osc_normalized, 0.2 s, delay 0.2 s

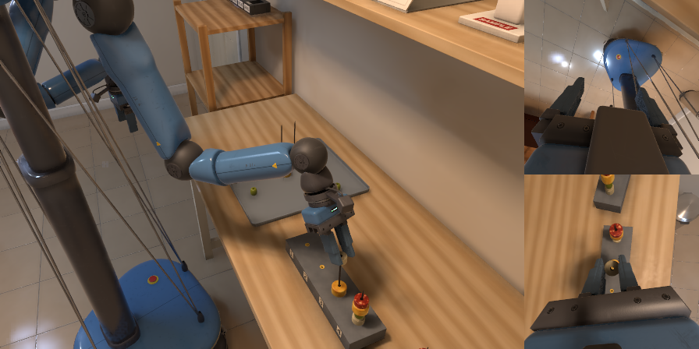R 291 -708 170, 0 -50 -87, -100 1 -1, 26. L 180 222 132, 0 0 -100, 0 -100 0, 94. Base. Camera -166 -1077 816, 46 65 -60, 80 -60 -4

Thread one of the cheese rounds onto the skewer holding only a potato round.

[0.023, -0.014, -0.199, 0.000, 0.000, 0.000, 0.48, 0.000, 0.000, 0.000, 0.000, 0.000, 0.000, -1.00, 0.000, 0.000, 0.000]
